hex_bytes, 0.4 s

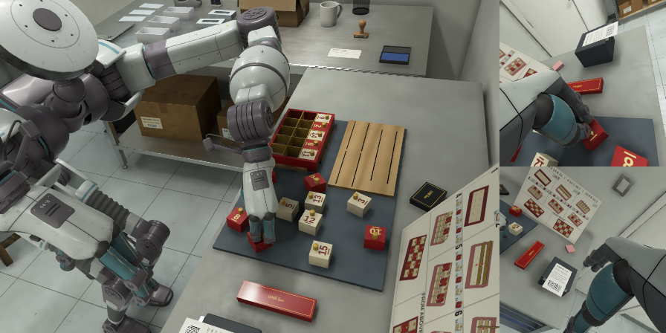R -259 482 346, -1 100 0, 93 1 -36, 119, tips 21 -14 152, 30 130 154, 6 130 155. L -42 703 595, -1 100 0, -20 -1 98, 0, tips 22 -47 153, 34 -66 155, 9 -69 154. Base. Camera 765, -6 65 76, 100 9 0

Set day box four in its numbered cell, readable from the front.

8008008008008008000008008008008008008008008008008017FE7B0800800800FFF8008008007FC8137FA80180D7FC800800800
